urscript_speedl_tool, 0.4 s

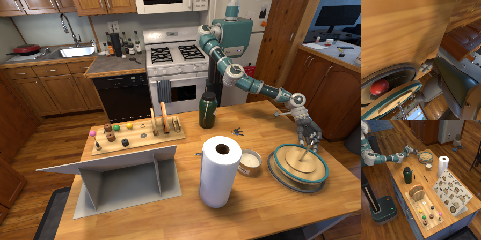R 562 600 501, -27 32 -91, 79 61 -2, 67, tips 15 6 124, 23 87 125, 6 88 125, -10 41 66, -22 39 59. Base. Camera 667, -2 64 77, 100 4 0

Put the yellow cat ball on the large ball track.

speedl(in_tool([-0.013, 0.014, -0.038, 0.00, 0.00, 0.00]), a=5)
rq_move(78)
set_thumb([0.000, 0.000, 0.000])
set_index([0.000, 0.000, 0.000])
set_middle([0.000, 0.000, 0.000])
set_ring([0.000, 0.000, 0.000])
set_little([0.000, 0.000, 0.000])
set_base([0.000, 0.000, 0.000])
